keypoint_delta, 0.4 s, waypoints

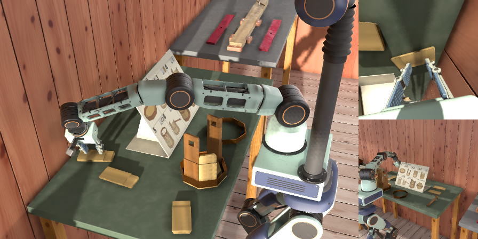R -354 996 1261, 4 87 49, -100 0 8, 45. Base. Camera 1856, -2 57 82, 100 3 0

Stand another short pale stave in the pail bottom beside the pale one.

R500509494500500504491500499 B500500500
